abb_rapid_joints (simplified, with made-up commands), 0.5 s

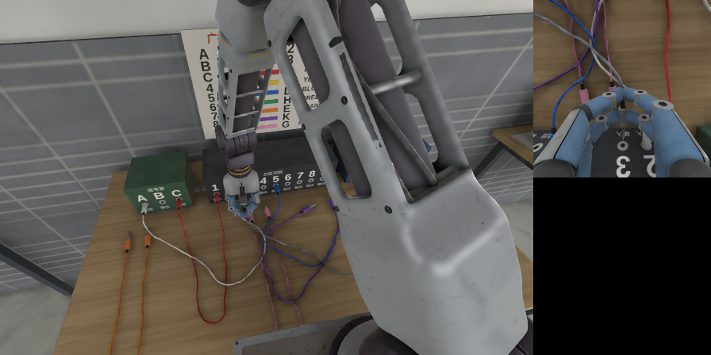R joints -20 42 117 3 25 -73, 682 169 49, -7 0 -100, -1 100 0, 0, tips 19 -3 146, 18 6 146, -18 12 144, -18 -11 144. Torso joints 486. Base. Head -10 47. Camera 251 176 637, 67 -12 -73, -17 -99 0
MoveAbsJ [-20.4,41.7,116.9,2.7,25.0,-72.6], v10, fine, tool0;
g_MoveTo 0.0;
Set_thumb [18.9,-3.2,146.4];
Set_index [18.4,5.9,146.3];
Set_middle [-18.4,11.8,144.3];
Set_ring [-18.4,-10.5,144.4];
Set_torso [485.7];
Set_base [0.0,0.0,0.0];
Set_head [-9.8,46.8];

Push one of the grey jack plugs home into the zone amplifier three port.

MoveAbsJ [-20.0,41.8,116.3,2.1,24.2,-73.0], v20, fine, tool0;
Set_thumb [18.7,27.9,124.5];
Set_index [18.4,-36.9,112.6];
Set_middle [-18.4,-25.3,119.6];
Set_ring [-18.4,26.8,118.9];
